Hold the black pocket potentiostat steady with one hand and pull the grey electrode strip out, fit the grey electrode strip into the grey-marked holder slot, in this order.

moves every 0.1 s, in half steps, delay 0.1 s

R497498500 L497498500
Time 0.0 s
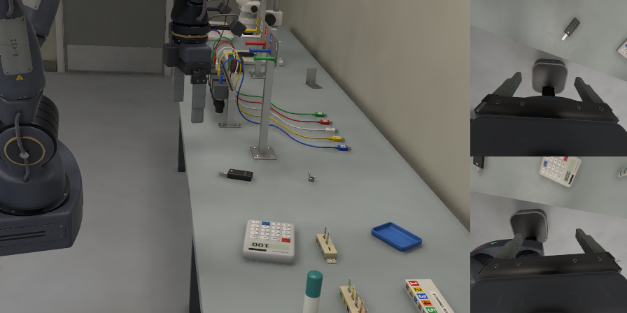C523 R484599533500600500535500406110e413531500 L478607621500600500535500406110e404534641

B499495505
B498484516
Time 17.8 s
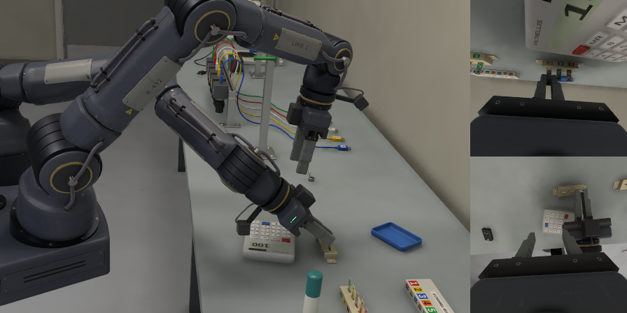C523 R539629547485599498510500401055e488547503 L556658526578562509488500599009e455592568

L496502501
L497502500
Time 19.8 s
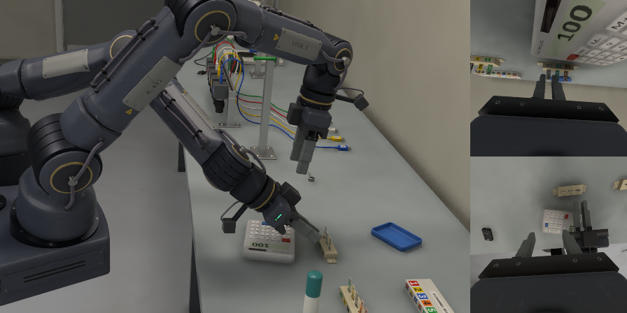C523 R539629547485599498510500401055e488547503 L547654524578562509488500599012e453582570

L465452496e486460515
L470454497e489468516
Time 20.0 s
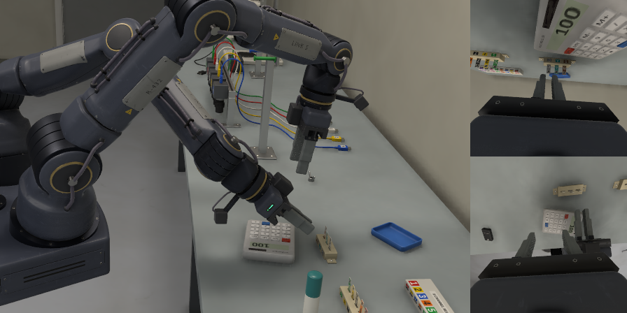C523 R539629547485599498510500401055e488546503 L544649524578562509489500599018e451577571

L477464500
L484474499
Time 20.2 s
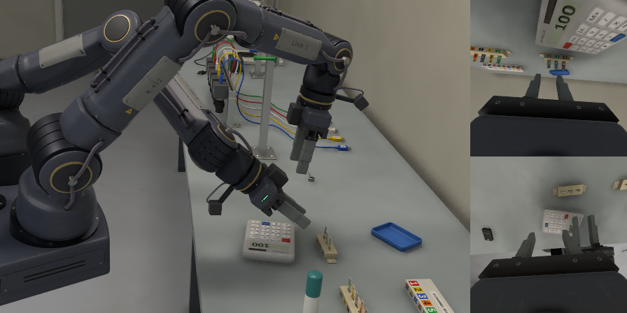C523 R539629547485599498510500401055e488546503 L541645524578562509488500599046e450574572

L490486497
L494492499
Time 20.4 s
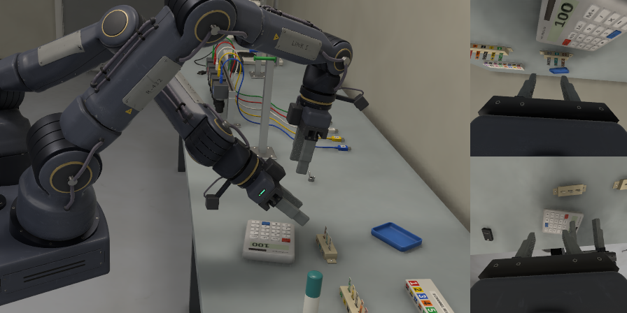C523 R539629547485599498510500401055e488546503 L541643524578562509488500599050e449573572

hold
hold
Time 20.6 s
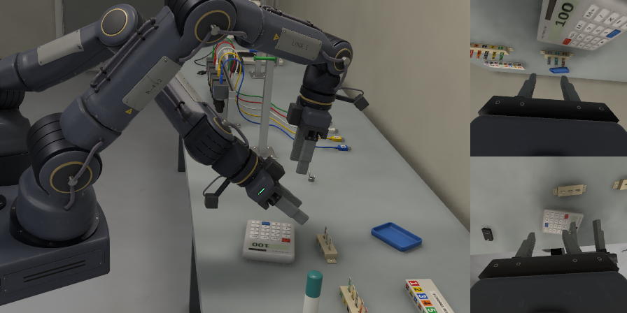C523 R539629547485599498510500401055e488546503 L541643524578562509488500599050e449573573

hold
hold
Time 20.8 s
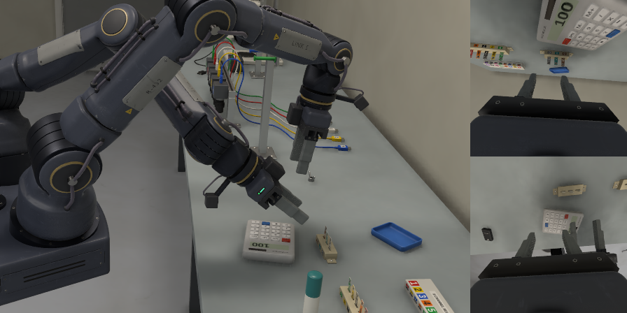C523 R539629547485599498510500401055e488546503 L541643524578562509488500599050e449573573

hold
L497498500
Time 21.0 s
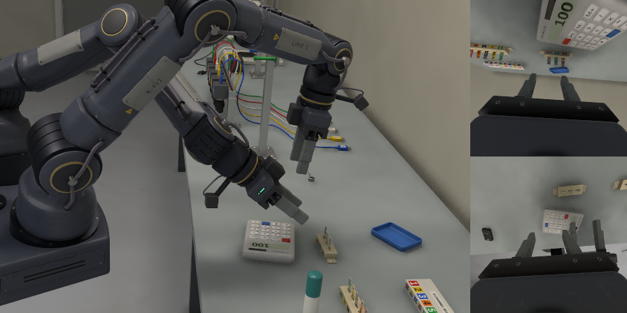C523 R539629547485599498510500401055e488546503 L541643524578562509488500599050e449573573

hold
hold
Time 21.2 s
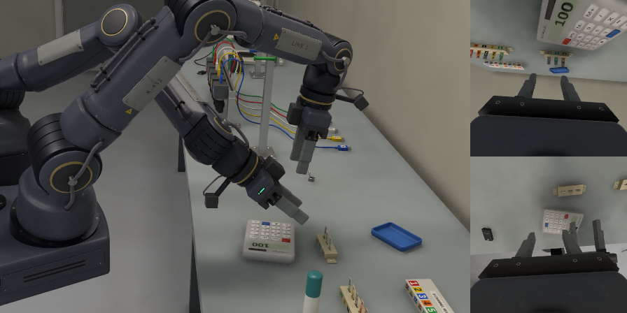C523 R539629547485599498510500401055e488546503 L541643524578562509488500599050e449573572

done
